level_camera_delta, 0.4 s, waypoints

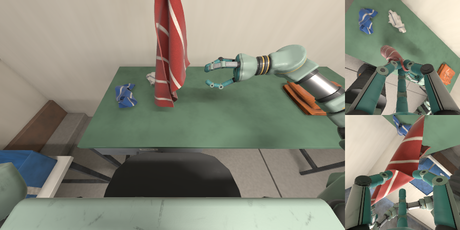R 138 248 395, -95 26 17, -13 17 -98, 51, tips 0 -33 146, 29 17 146, -29 16 147. L -24 3 415, 9 89 44, 42 -44 79, 0, tips 0 11 148, 4 -5 148, -5 -5 148. Base. Head 0 52. Camera 1363, 0 79 61, 100 0 0

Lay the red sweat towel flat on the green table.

R501500500500500501501t500499500i500500500m500500500 L500499500499527513554t500464473i460525456m539525456 B500499500 E499500
